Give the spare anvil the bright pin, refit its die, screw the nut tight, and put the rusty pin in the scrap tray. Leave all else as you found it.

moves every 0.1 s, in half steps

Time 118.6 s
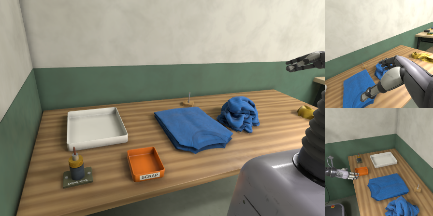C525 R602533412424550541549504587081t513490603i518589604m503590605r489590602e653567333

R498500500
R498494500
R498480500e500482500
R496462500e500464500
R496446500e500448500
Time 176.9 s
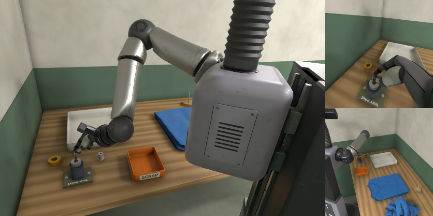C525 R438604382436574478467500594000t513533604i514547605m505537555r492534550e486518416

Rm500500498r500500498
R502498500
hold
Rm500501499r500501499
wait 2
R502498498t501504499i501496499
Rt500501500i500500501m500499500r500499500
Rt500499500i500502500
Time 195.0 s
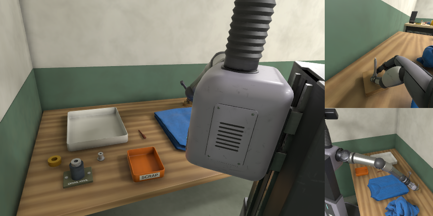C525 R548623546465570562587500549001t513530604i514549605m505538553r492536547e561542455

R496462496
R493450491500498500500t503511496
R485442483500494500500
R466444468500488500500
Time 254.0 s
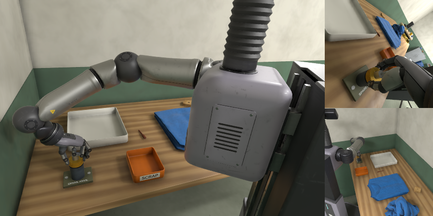C525 R437612382500600500587500550033t513516605i520562606m506562606r491536547e477540402

R502498498502630500500
R502498498502630500500
R502498496502632500500t501530490i498484496m499483494
R502498498500632500500t500527492i499486497m499484495
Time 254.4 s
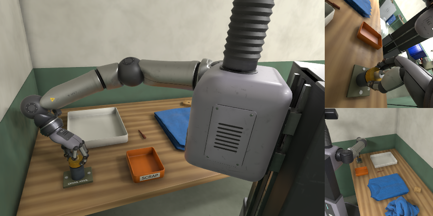C525 R437612382500600500596500471034t513516605i520562606m505562606r491536547e479545407

R502498498500632500500
R502498498500632500500
R500498496500622500500
R500498496500604500500
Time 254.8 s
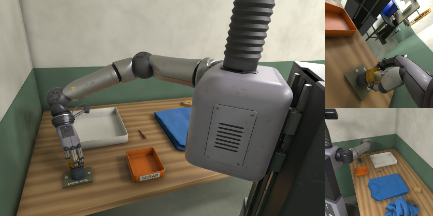C525 R437612382500600500547500412034t512515605i521561606m505562606r491536547e487543425

R500498496500588500500
R500498498500580500500
R500498498500578500500
R498498498500578502500t505530490m500484494
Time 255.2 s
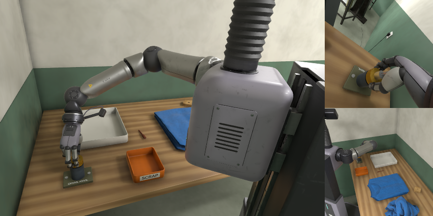C525 R438612382500600500499500400034t508515604i521560606m506563606r491536547e495539435

R498498498500578502500t508533488i497486496m499481493
R498498498500578500500t509537486i497484495m499480492
R498498498500578500500t508538484i497483494m499479491
R498500498500578500500t509538485
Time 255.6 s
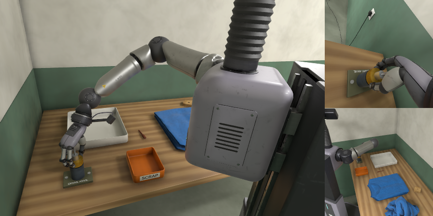C525 R438612382500600500453500412033t507516604i521560605m507563606r491536547e499531438

R498498500500564500500m498478491
R498498502500538500500t514538485i496484495
R496498502
Rt518538485
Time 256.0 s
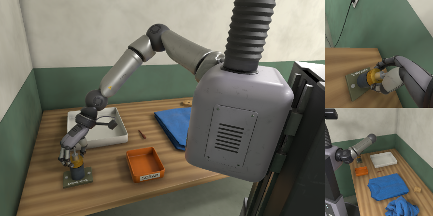C525 R438612381500600500435500424032t503516604i521559605m508563606r491536547e498521434

Rt519538484
hold
R496498500500514500500t520538484m496477490
R498498498500536500500
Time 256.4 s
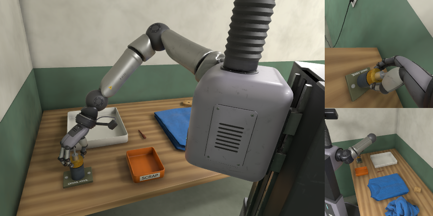C525 R438612381500600499432500426033t506516604i521559605m507563606r491536547e497520433

R496498502502544500500t520538483
R496498504502536500500
hold
hold
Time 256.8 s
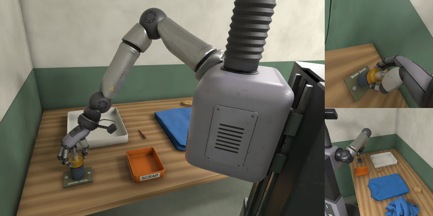C525 R438612381500600500421500439032t507516604i522559605m505563606r491536547e493510422

Rt520539483i496483495m500477491
R496498504502506500500
hold
hold
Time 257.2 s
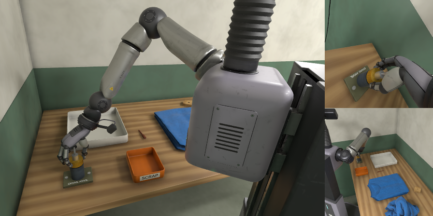C525 R438612382500600500421500439033t508516604i523559605m506563606r491536547e493509421

R498498502500506500500i494482494m498476490
hold
hold
Rt512521495i497490498m499487496
Rt500501500i501500500m501500500
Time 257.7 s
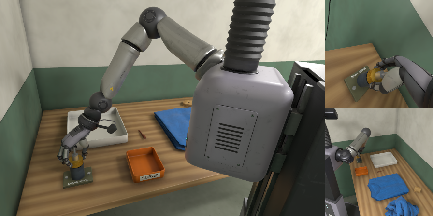C525 R438612382500600500420500439033t507516604i523560605m505564606r491536547e493509421

Rt500499500i501501500m501501500
Rt501497500i500503500m501502500
Rt501497500i499503500m500503500
Rt502492500i499506500m500507500r500499502
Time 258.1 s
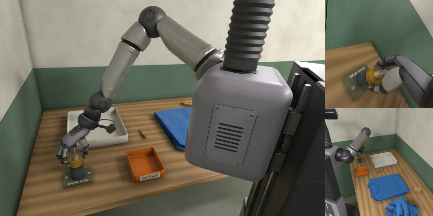C525 R437612382500600500419500441041t507513604i523564606m506567606r491536547e493508420

Rt503489500i498513500m500511500r500499504
Rt504492500i497510499m500507499r500499504
Rt503497500i498505499m499502499r500499505
Rt502500500i498500500r500499504
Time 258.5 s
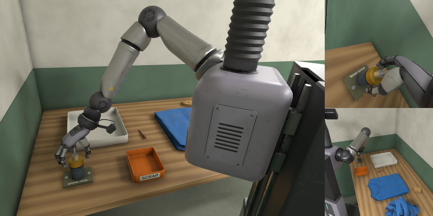C525 R437612382500600500419500441058t511504604i521574605m505575605r491534553e493508420

R500494498r500499504
R500484498m500499500
R500464498
R500446498
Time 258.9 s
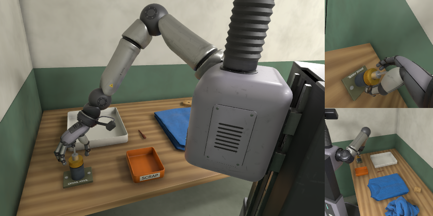C525 R437608382500600500419500441057t512504604i520574605m505574605r491534556e494507420

R502430500500496500500
R504422504498490498500
R505422512496476496500e558524584
R506428528492456493500e560572611
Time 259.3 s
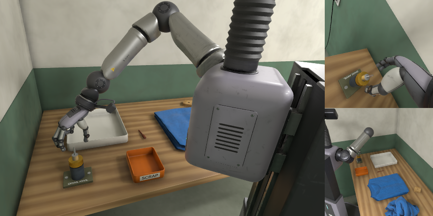C525 R438595383502600499425501434057t512505604i520574605m505574605r491534556e502505428

R511438549491434489500
R517448567489418485500
R527462572489408481500
R533472570491404479500
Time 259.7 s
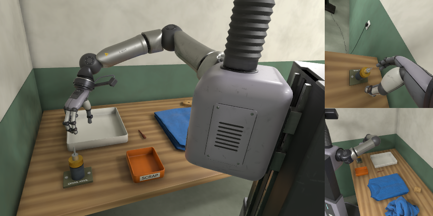C525 R441586395512599496466501406057t512505604i520574605m505574605r491534556e509521443

R537480567496404478500
R541488567498404478500
R547496567502404476500
R551506568506404478500
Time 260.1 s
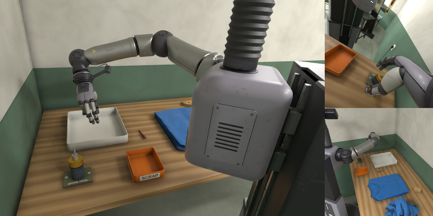C525 R449584409524597506524500403057t512505604i520574605m505574605r491534556e502527440

R556512566512404479500
R562520564513404481500
R566526563517402481500
R572534561519402483500e501468490
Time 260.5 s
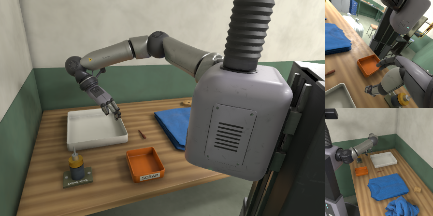C525 R460588421525593528574500433057t512505604i520574605m505574605r491534556e498527437

R576540559521402487500e507452490
R582548560523404490500e518452499
R586556558523404494500e527468512
R588564554522406496500
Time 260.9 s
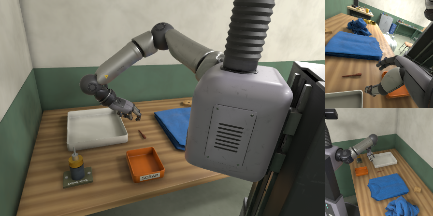C525 R474598433506586550599500487057t512505604i520574605m505574605r491534556e501520437

R589570548520408499500
R587574540520414501500
R574568529516428503500
R555554518512446503500
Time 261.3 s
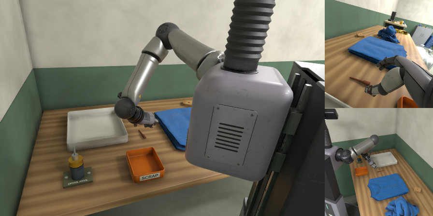C525 R488610441478580556593500536057t512505604i520574605m505574605r491534556e506520440

R533534508506466502500
R516516501
hold
hold
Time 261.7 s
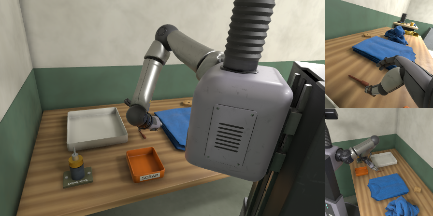C525 R491614442472579554589500546057t512505604i520574605m505574605r491534556e505521441

hold
Ri500501500m500499500
Rt501497501i499505501m499491498
Rt501491500i496510500m499472484
Rt501487499i495512498m500467469
Rt500489499i494509498m501475465
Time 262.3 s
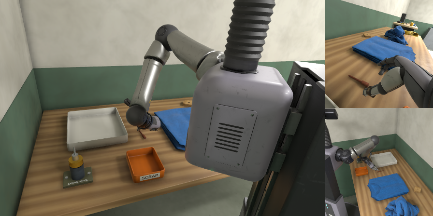C525 R491614442472579554589500546056t513497604i516584605m504547589r491534556e505521441

Rt500493499
hold
Rm500499495
Rm500500496
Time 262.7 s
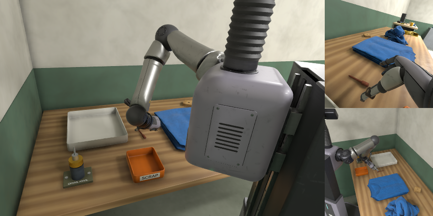C525 R491614442472579554589500546060t513490603i513589604m505536566r491534556e505521441

Rt500508501i500492501
R500500500t500511501i500489501
R498502500t500513501i500488501
R498506502t500512500i500487500
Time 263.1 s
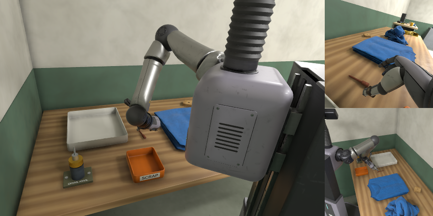C525 R491614442472579555589500546044t513500605i513578605m505536563r491534556e505522441

R498506502t500511500i500487500
R498508502t500512500i500489500
R498508502t500511500i500488500
R496508502t500509500i500495500
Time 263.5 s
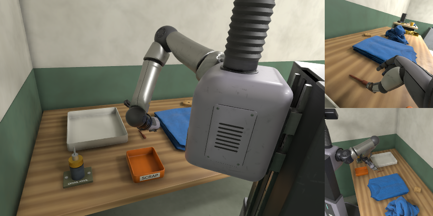C525 R490616443472579555589500546023t513514605i513563605m505536563r491534556e505523441

R496508502t500507500i500495500
R498508502t500501499i500495499m500500499
R498508502t500505498i501490498m500500498r500500498
R498508502500502500500t500501500i500499500m500501500r501500500
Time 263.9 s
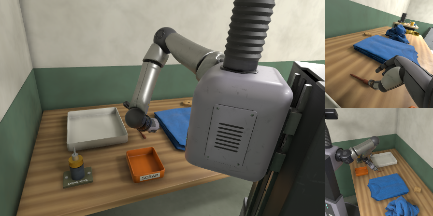C525 R490617443472579555589500546013t513520604i513555605m505536562r491534555e504524441

R498506502t500505500i500498500m500500499r500500499
R496506502t500498501i500502501m500500501r500500501
R498508502t500503499i500497499m499500500r500501500
R498508502t500499500i500502500m500500501r500500501
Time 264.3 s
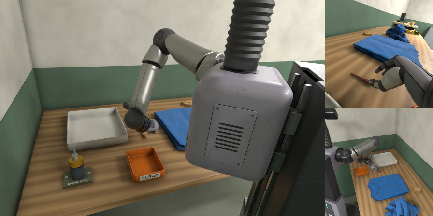C525 R489619444472579555589500545011t513522604i513554605m505536562r492534555e503525440

R498508502
R496508502
R496508502
R496508504
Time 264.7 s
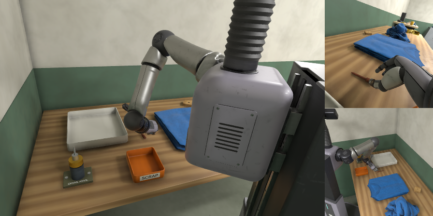C525 R489621445472579555589500545012t513522604i513556605m505537562r492534556e503526440

R498512506
R495516508
R493522512
R491524513
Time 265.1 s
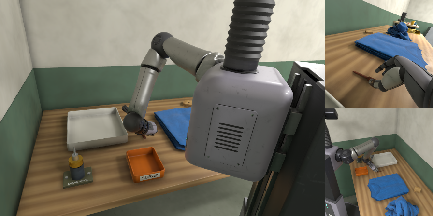C525 R488624447472579555589500545012t513522604i513556605m505537562r492534556e502528440

R493526512
R495522508
R498518504
R498510502
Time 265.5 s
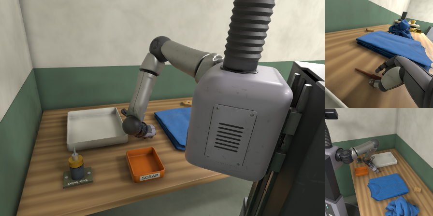C525 R487628449473579555589500545012t513522604i513556605m505537562r492534556e501532440

hold
R500502498
hold
Rt500504500i500497500
hold
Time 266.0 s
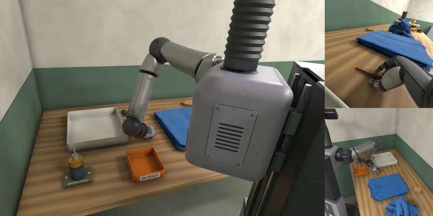C525 R486629449472579555589500545012t513522604i513556605m505537562r492534556e501532440

Rt499504500
Rt499504500i500497500
Rt499504500i500497500
Rt499504500i500497500
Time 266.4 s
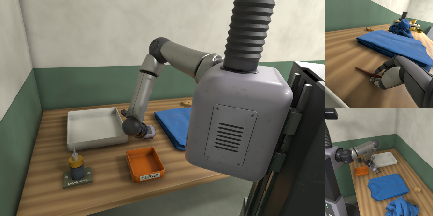C525 R486629449472579555589500545005t514527605i513552605m505537562r492534556e501532440

Rt499504500i500497500
Rt499505500i500497501
Rt499505500i500496501
Rt499504499i500497499
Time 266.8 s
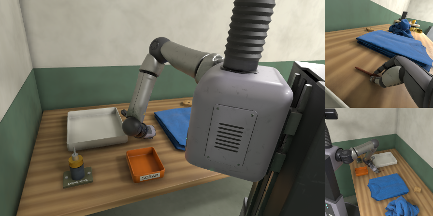C525 R486629449472579555589500545002t514529605i513550606m505537562r492534556e501532440

Rt499508497i501493497m500500498r500500498
Rt500512495i502490495m500500497
Rr500500497
Rt500511497i502490497m500500497
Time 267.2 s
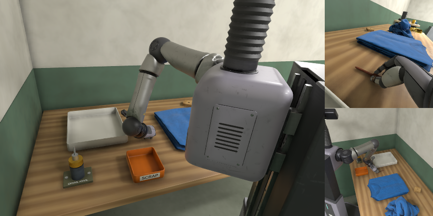C525 R486629449472579555589500545000t514530604i513549605m506537560r492534553e501532440

Rt499507498i501493498r500500498
Rt499505499i500494499m500500497r500500498
R500498498r500500498
Rt499506498i501493498m500500498r500501498
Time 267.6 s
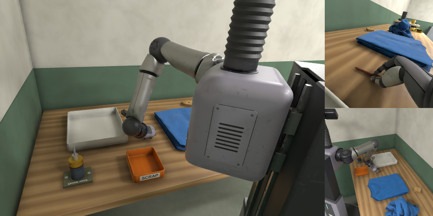C525 R486629449472579555589500545001t513530605i513550606m506537557r492534551e501532440

R500496498t500508498i501492497
R500492498t500506498i501494498
R500478498
R500462498
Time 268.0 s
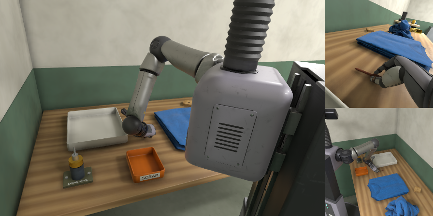C525 R486627449472579555589500545001t513529605i513549606m506537556r492535550e501531440

R503446490498498500500
R506438474492496495500
R509436451485488491500
R511440425477482486500
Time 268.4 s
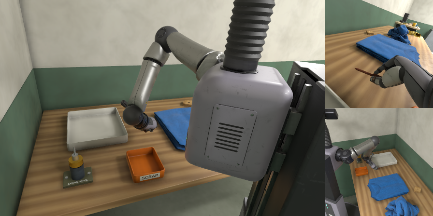C525 R488616443473583548587500549001t513529605i513549606m506537556r492535550e505523441

R515450403471474482500e516462497
R516458389468472476500t501507498i501493498e505474492
R516468381466470474500t501509497i501492497r500501499
R517476379464468469500t501510497i502491497m500501499
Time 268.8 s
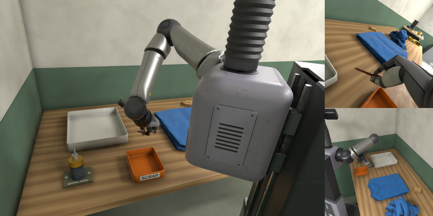C525 R490609423479594526577500564001t513530604i513549605m506537556r492535549e506517440

R515484379466468470500t501511497i502490496m500501498r500501498
R514492383468470468500i502489496
R513498399474474472500t501512496m500500498
R509502422479480479500i501489496
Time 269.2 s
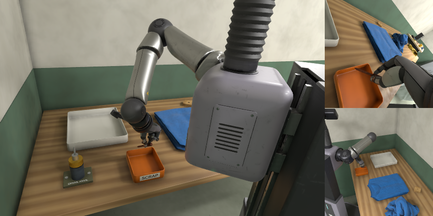C525 R493608403494600506564500577001t513530605i514549605m506538553r492536548e499517434

R505504450487488487500r500500499
R504502474t501508497i501492497
Rt501505499i501495499m500500501r500500501
Rm500500502
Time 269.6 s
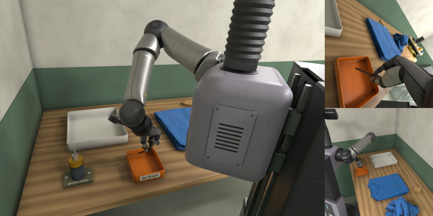C525 R494609398498600501561500579001t514530605i513549606m506538553r492536548e496518431

Rr500499502
Ri501494498
R500506498
R500516498
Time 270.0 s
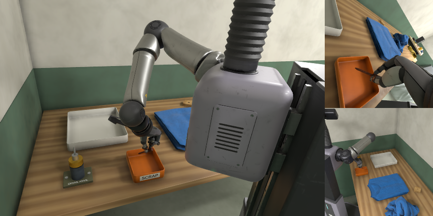C525 R494609398498600501561500579001t514530605i514549605m506538555r492535549e496518431

R500532496m500499501r500500501
R502550494
R503562492
R505566492
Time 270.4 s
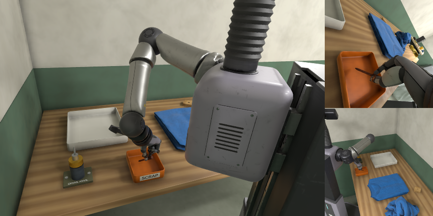C525 R495619397498600501561500579001t514530605i514549605m506537556r492535550e492524429

R502558494t501507498i501494498
R502546496t501508497i501493497r500500499
R502532498t499504498i500497499m500501499
R502520498t498500501i499502502m499500507r500499506
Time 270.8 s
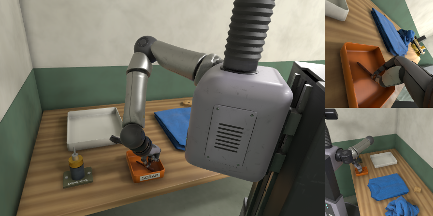C525 R495626397498600501561500579000t514535603i514545604m506537556r492535549e489530427

R500512498t498498501i499505501
Rt499500500i500500499m500500505r500499505
Rt499503499i501496498m500500499r500500499
R502508500500500498500
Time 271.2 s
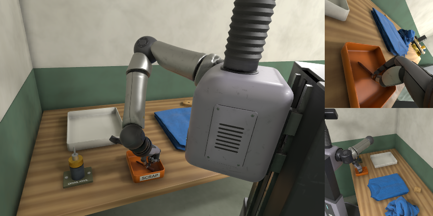C525 R495627397498600502561500579000t514535603i514547604m505537561r492534554e489531427

Rt499502499m500500497
Rm500500497r500500498
R502508498
Rt499502500i500499500m500500499r500500499
R502508498t500501500i500501500m500500502r500500501
Rt500499500i500502500m500500502
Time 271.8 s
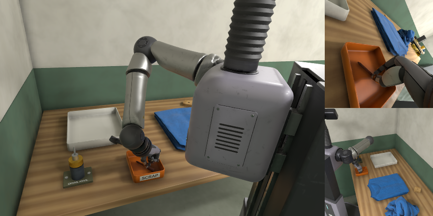C525 R495627397498600502561500579000t515535603i514547604m505537559r492534552e489531426

Rt500497500i500503500
Rt499495500i500504500
Rt498492501i499505501m500500501r500500501
Rt498491501i499505501r500500502
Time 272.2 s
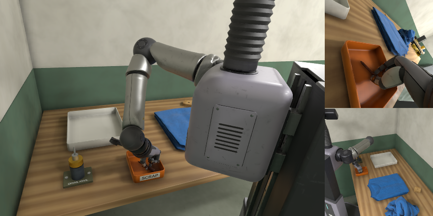C525 R495628397498600502561500579003t514529604i514552605m505537560r492534553e488532426

Rt498494501m500500502
Ri499503500
Rr500500501
R500494498t500499500
R500484498
